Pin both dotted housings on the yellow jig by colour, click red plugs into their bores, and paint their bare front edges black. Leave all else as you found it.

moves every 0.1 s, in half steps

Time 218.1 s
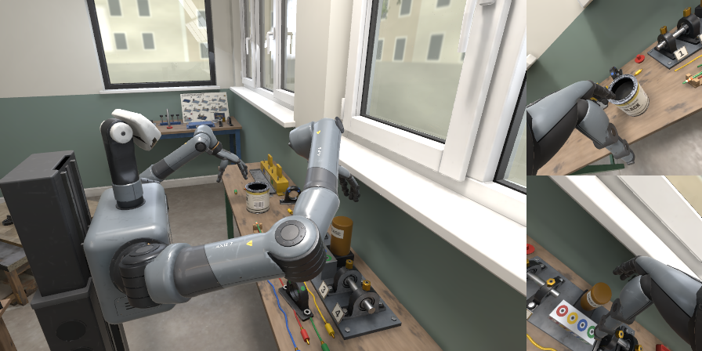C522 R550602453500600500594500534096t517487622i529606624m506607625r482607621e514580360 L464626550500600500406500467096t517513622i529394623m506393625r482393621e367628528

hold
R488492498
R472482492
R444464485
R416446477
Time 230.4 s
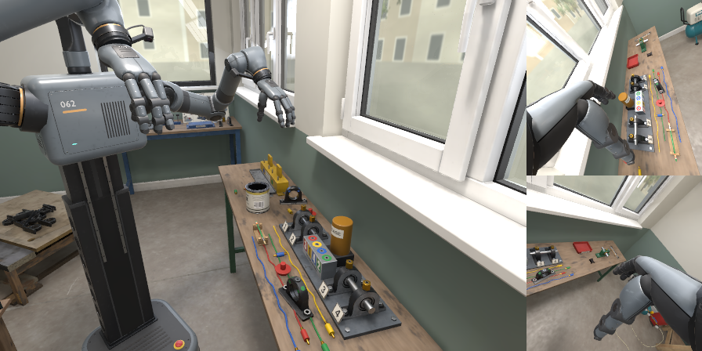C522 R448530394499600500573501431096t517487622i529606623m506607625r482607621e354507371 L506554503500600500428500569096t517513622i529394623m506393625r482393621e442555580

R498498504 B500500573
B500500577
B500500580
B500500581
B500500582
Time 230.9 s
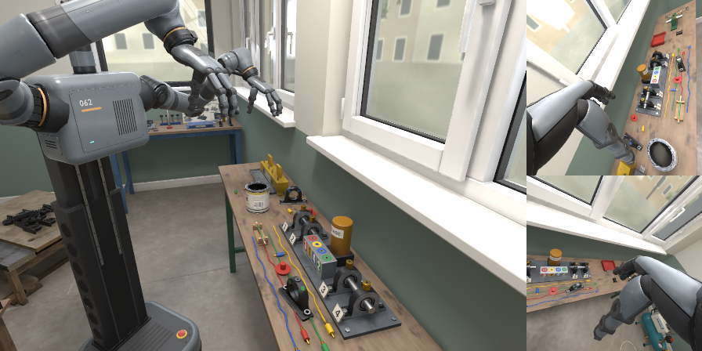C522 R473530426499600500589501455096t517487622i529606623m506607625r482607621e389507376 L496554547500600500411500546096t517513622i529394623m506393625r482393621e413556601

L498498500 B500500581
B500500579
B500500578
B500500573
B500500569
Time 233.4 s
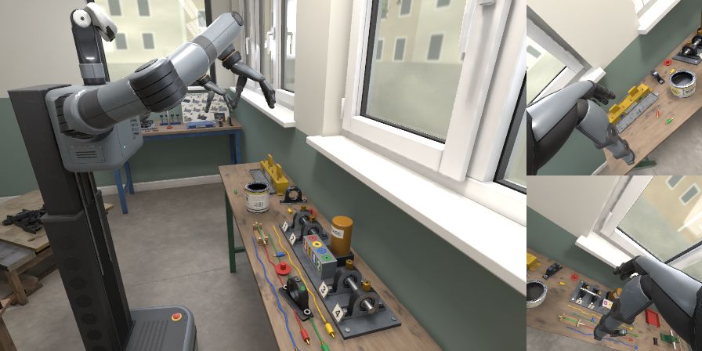C522 R490541499499600500599501510096t517487622i529606623m506607625r482607621e446517412 L445565614500600500400500491096t517513622i529394623m506393625r482393621e345566616

R500528500e500534502 L500528498e504534502
Re500518502 Le504518504
hold
hold
hold
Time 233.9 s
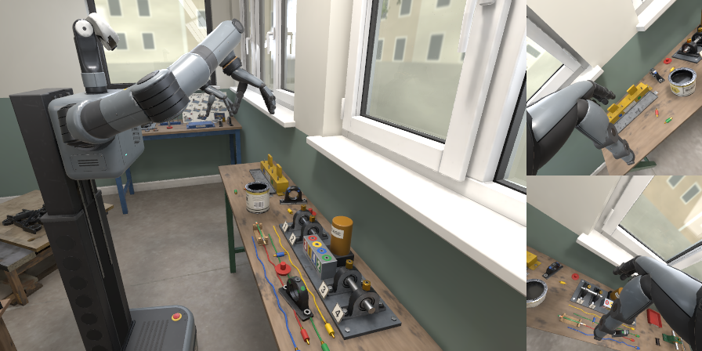C522 R490545499499600500599501510096t517487622i529606623m506607625r482607621e446522413 L445568614500600500400500491096t517513622i529394623m506393625r482393621e346570616

hold
hold
Lr500502501
Lr502525501
Lr505555485
Lr505560459
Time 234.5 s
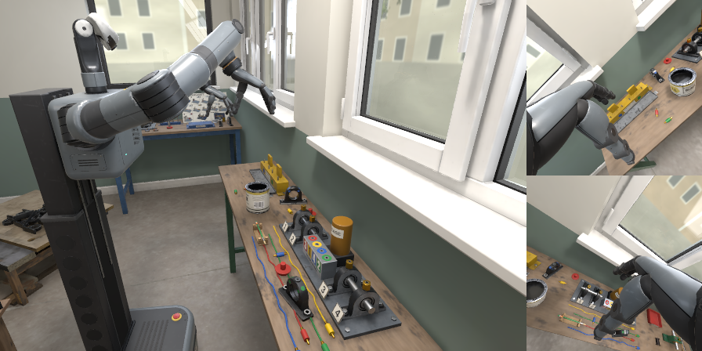C522 R490545499499600500599501510096t517487622i529606623m506607625r482607621e446522413 L445569614500600500400500491096t517513622i529394623m506393625r486433616e346570616

Lr503541446
hold
hold
Lr500500495
L502502498500498500500t500497501i500503501m500503500
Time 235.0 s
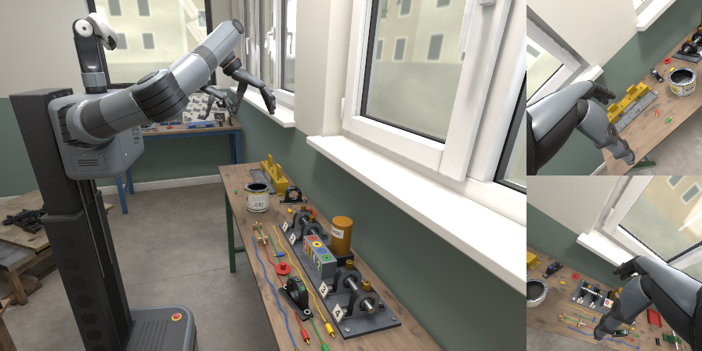C522 R490545499499600500599501510096t517487622i529606623m506607625r482607621e446522413 L445569614500600500400500490096t517513622i529394623m506393625r487460567e346570616

L512510492498490498500t500492502i499508501m500509500
L530522482496478496500t500488502i499511501m500512500
L556538467494464492500t500490501i499512500m500512500
L579552453492456490500t500489500i499511500m500512500
L585558447492456490500t500490500i499512500m500512500
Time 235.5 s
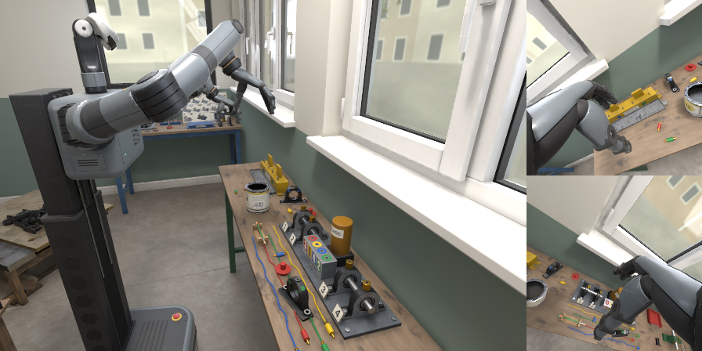C522 R490545499500600500599500510096t517487622i529606623m506607625r482607621e446522413 L459578606506600495408504462071t517498624i527411625m506410625r487460567e350566618

L585558447492458490500t500490500i499512500m500512500
L581556451492462490500t500489500i499511500m500512500
L575552455492464490500t500490500i500505500m500505500e580460511
L568548461492466490500t500492500i500504500m500505500e586498501
L568548461494466490500t500497499i500504499m500503499r500500499e592546489
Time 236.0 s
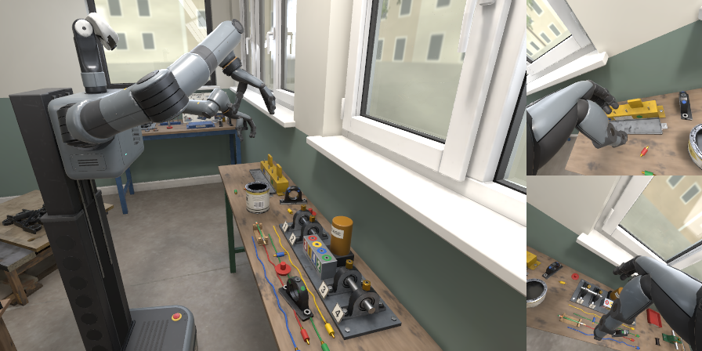C522 R490545499500600500599500510096t517487622i529606623m506607625r482607621e446521413 L480593594516598493427507432045t517484624i526423625m506422625r487460567e370556622

L579558455492462490500t501485498i499511499m500511498r500500497
R500500500 L591568443492458490500t500500499i500501500m500501500r500500499
L595572439492458492500t500490499i500504500m500504500r500500499
L595572439492458490500t499506501i500495501m500495501r500500502
L593574439492456490500
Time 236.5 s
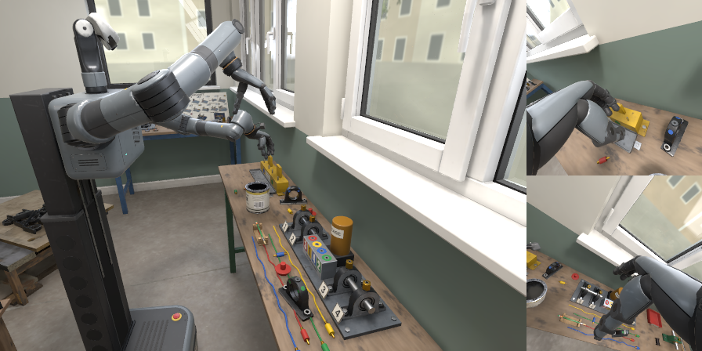C522 R490545499499600500599501510096t517487622i529606623m506607625r482607621e446521413 L506612579527596494460506409035t517478623i526427625m506426624r487460566e402579607

L589576441492456490500
L589578443492456490500i500498500
L581578449492456490500e579514387
L564568457492462492500
L546554471494470494500
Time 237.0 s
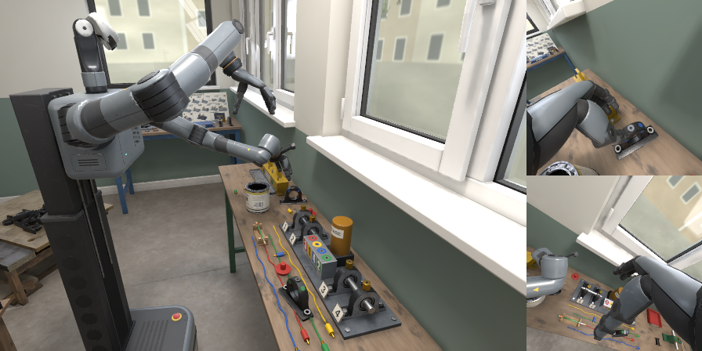C522 R490545499499600500599501510096t517487622i529606623m506607625r482607621e446521412 L527629566535594500495502400042t517482624i526424625m506424624r487460567e425586578

L524538486496482496500
L510526496
L502516504498498498500
hold
L500502500
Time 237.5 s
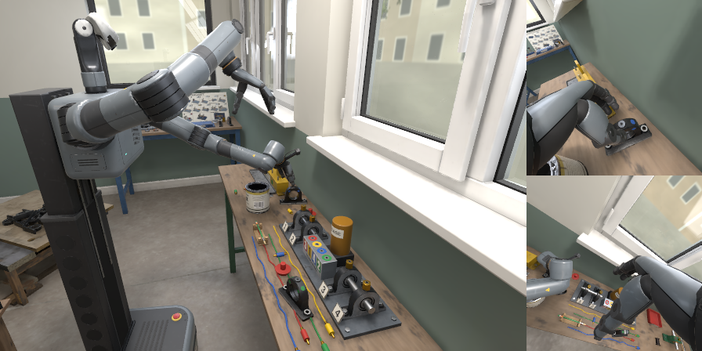C522 R490545499499600500599501510096t517487622i529606623m506607625r482607621e446521412 L531635565538593501503500400042t517482624i526424625m506424624r487460567e428586570

hold
hold
hold
hold
hold
L500504500
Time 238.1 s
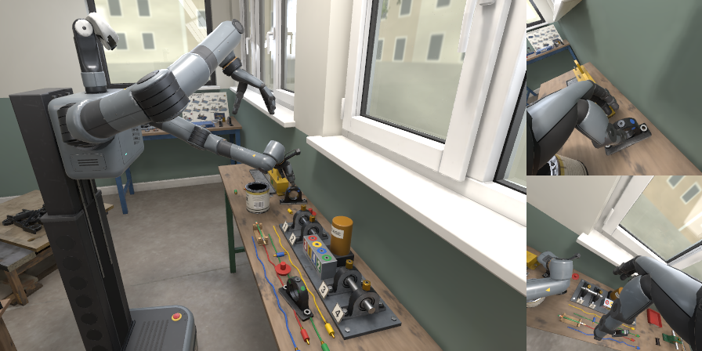C522 R490545499499600500599501510096t517487622i529606623m506607625r482607621e446521412 L531635564538593501503500400042t517482624i526424625m506424624r487460567e428586570

L506516502
L510528502500502502500
L508532502
L502530502t500496500i500504500m500502500
L500524502t500490500i499509500m500508500
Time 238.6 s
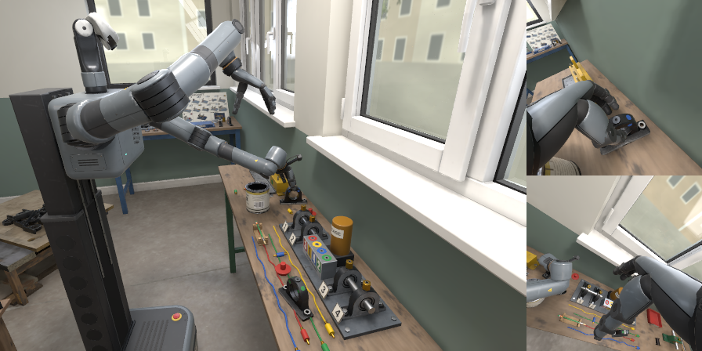C522 R490545499499600500599501510096t517487622i529606623m506607625r482607621e446521412 L532642565537593501502500400041t517482624i526424625m506424624r487460567e429587566

L498518500t500487500i499513500m500512500
L498510498t500488500i499513500m500512500
Lt500489500i499507500m500512500
Lt500502499i500502499m500502500
Lt502485495i499509497m500506497r500500498
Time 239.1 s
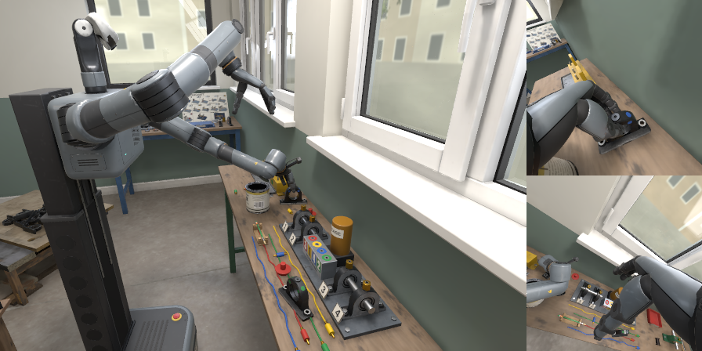C522 R490545499500600500599501510096t517487622i529606623m506607625r482607621e446521412 L532645565537593501502500400020t516472625i525436626m506436626r487460567e429587565

Lt504471488i499517494m500512493r500500497
Lt505461482i498521492m500517491
L500500500t505461481r500500497
Lt506461481i498522491m500518491r500500497
hold
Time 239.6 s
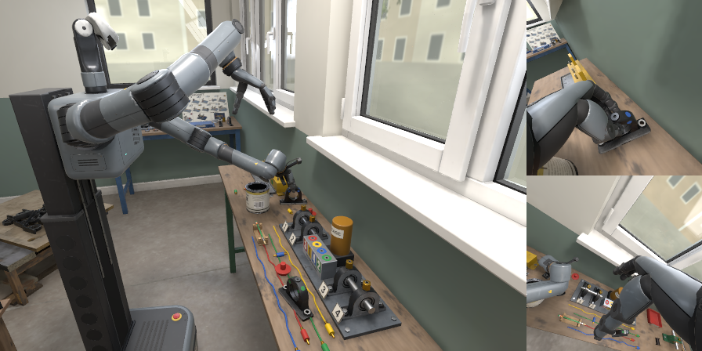C522 R490545499499600500599501510096t517487622i529606623m506607625r482607621e446521412 L532645564537593501502500400017t516470623i525437625m506437624r487460563e429587565

Lr500500497
hold
hold
L500478502r500499497
L500450506500502500500
L496412516500510498500e491486560
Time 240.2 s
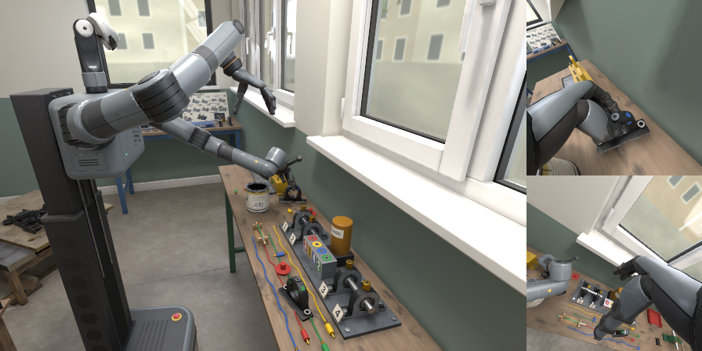C522 R491545499499600500599501510096t517487622i529606623m506607625r482607621e446521412 L532641565536593500501500400017t516470623i525437625m506437624r487459558e429587567

L486382530500520498500e481480588
L473378554500530498500t507462482m500518491r500499499e463480604
L467394576500538498500e445478611
L461416594502542500500e431472613
L459432602500544500500e419468607
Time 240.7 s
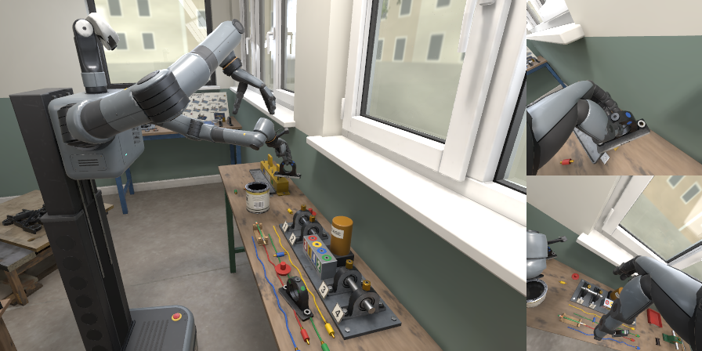C522 R490545499499600500599501510096t517487622i529606623m506607625r482607621e446522412 L525615581535593490473500404017t516470623i525437625m506436624r486458557e416581595

L459446608500546498500e411462597
L455458610500546498500e407456585
L453468611500546498500e409450571
L455478612500546500500e419446555
L459488608500544500500e434446541
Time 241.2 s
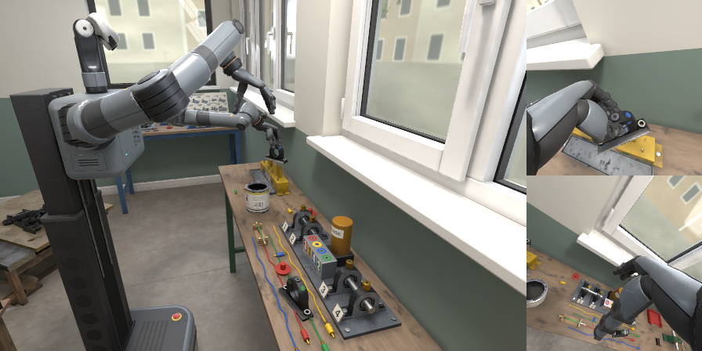C522 R490545500499600500599501511096t517487622i529606623m506607625r482607621e446521413 L513607611527593476434500425017t516470623i525437625m506436624r486458557e392569615

L461494604500542498500e448452529
L465500592500538498500t507463483i498521492r500499500e466464518
L469502580500532498500e484474510
L471508570502530500500e496488504
L475510566502528500500e508500498
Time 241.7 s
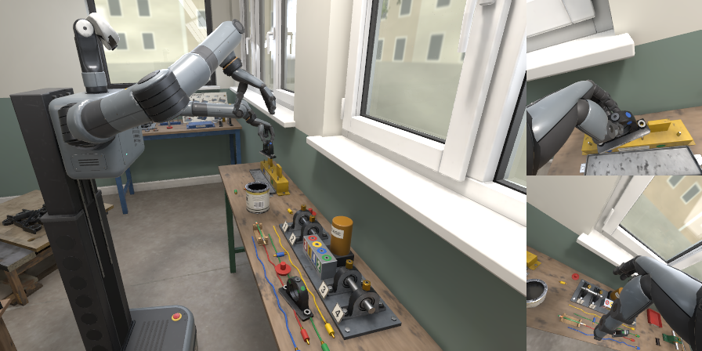C522 R490545500499600500599501510096t517487622i529606623m506607625r482607621e446522412 L503610635518593468412500452017t516470623i525437625m506437624r486457557e384561620

L479518560500528500500e520510492
L481524554500526500500
L484528542502524500500
L490528530502520500500t507464484m500517492
L494524516
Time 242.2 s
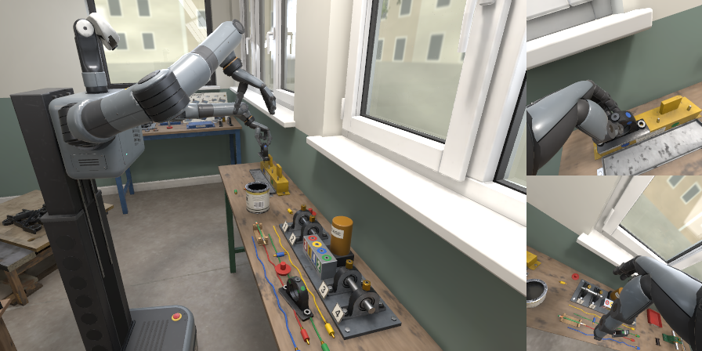C522 R491545500499600500599501510096t517487622i529606623m506607625r482607621e446521412 L499618649510593464404500473017t516470623i525437625m506437624r486457557e392566617

L496516506
L498506502
L498498500
hold
hold
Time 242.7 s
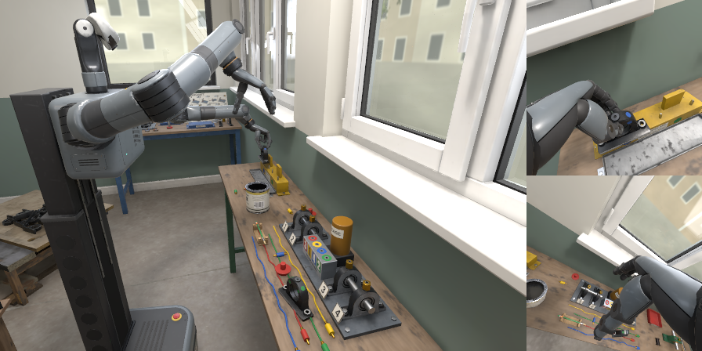C522 R491545500499600500599501510096t517487622i529606623m506607625r482607621e446521412 L498622650510593464403500474017t516470623i525437625m506437624r486457557e394567615

hold
hold
hold
L496490498
L496488498
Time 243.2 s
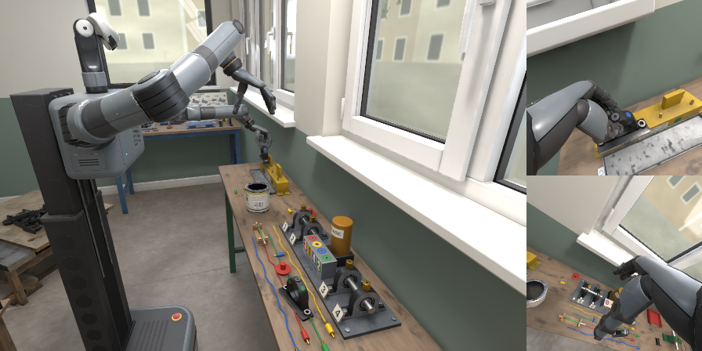C522 R491545500499600500599501510096t517487622i529606623m506607625r482607621e446521412 L498621650510593465403500474017t516470623i525437625m506437624r486457557e393567616

hold
L498492498500502500500
hold
hold
L502494500
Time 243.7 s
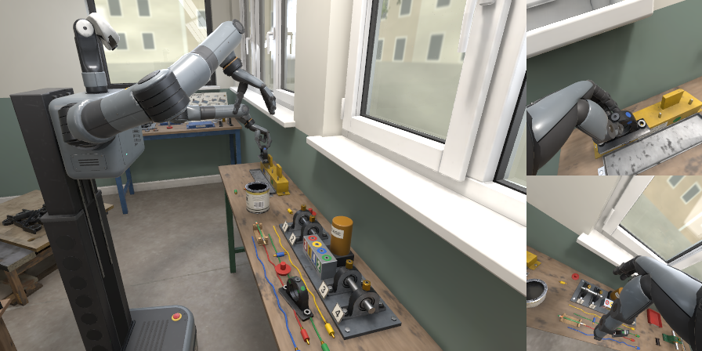C522 R491545500499600500599501510096t517487622i529606623m506607625r482607621e446521413 L498621650509593464403500475017t516470623i525437625m506437624r486457557e394567616

L504496500
L506498500498500500500
L508498500
L510498500
L508498500500498502500
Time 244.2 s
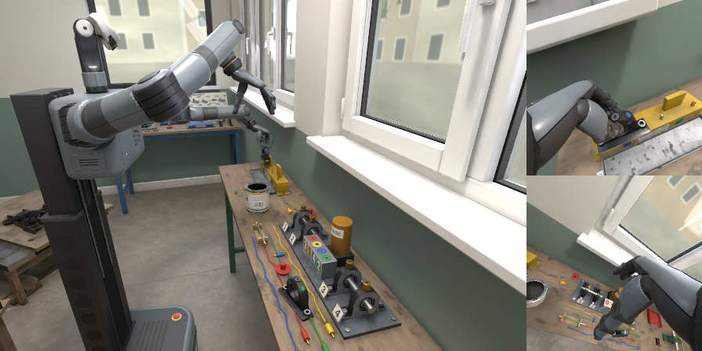C522 R491545500499600500599501510096t517487622i529606623m506607625r482607621e446521413 L501622650509593463403500475017t516470623i525437625m506437624r486457557e398568614

L508498500
L506498498
L504500498500500500500
L500502500
L498504500
